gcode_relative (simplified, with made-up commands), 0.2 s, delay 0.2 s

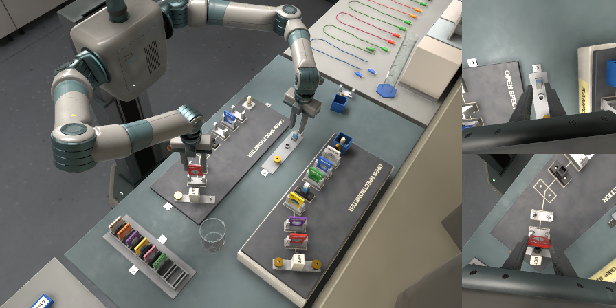R 493 -149 104, 0 -1 -100, 82 57 -1, 50. L 661 252 64, 0 0 -100, 100 1 0, 29. Base. Camera 1043 -646 1243, -35 45 -82, 78 62 0

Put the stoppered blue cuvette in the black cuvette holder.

T1 G91 G1 X-0.4 Y-0.1 Z-3.4 A0.1 B-0.2 C0.0 S45.8
T2 G91 G1 X-0.3 Y0.8 Z-9.0
